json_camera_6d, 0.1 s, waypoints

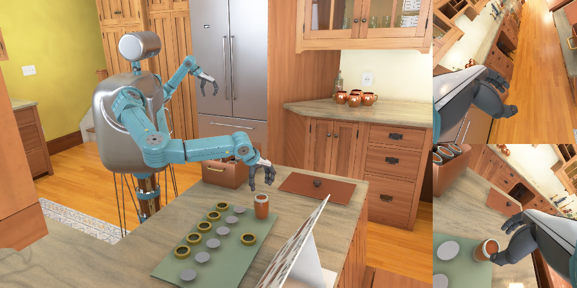R 167 152 1209, 5 93 37, 81 -25 53, 60, tips 15 9 124, 24 84 125, 7 84 126. L -43 -305 1957, 5 93 36, -99 10 -11, 44, tips 15 -18 124, 24 -76 125, 6 -76 126. Base. Camera 735, -5 -93 -36
{"right": {"position": [0.167, 0.152, 1.209], "rotation": [-0.585, -0.270, 0.765, 0.810, -0.251, 0.531], "gripper": 0.060, "thumb": [0.015, 0.009, 0.124], "index": [0.024, 0.084, 0.125], "middle": [0.007, 0.084, 0.126]}, "left": {"position": [-0.043, -0.305, 1.957], "rotation": [0.138, 0.348, -0.927, -0.989, 0.098, -0.111], "gripper": 0.044, "thumb": [0.015, -0.018, 0.124], "index": [0.024, -0.076, 0.125], "middle": [0.006, -0.076, 0.126]}, "base": [0.000, 0.000, 0.000]}

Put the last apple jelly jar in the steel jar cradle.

{"right": {"position": [0.168, 0.154, 1.207], "rotation": [-0.581, -0.270, 0.768, 0.812, -0.249, 0.528], "gripper": 0.061, "thumb": [0.015, 0.009, 0.124], "index": [0.024, 0.085, 0.125], "middle": [0.007, 0.085, 0.126]}, "left": {"position": [-0.043, -0.305, 1.957], "rotation": [0.136, 0.348, -0.928, -0.989, 0.096, -0.108], "gripper": 0.044, "thumb": [0.015, -0.017, 0.124], "index": [0.024, -0.076, 0.125], "middle": [0.006, -0.076, 0.125]}, "base": [0.000, 0.000, 0.000]}
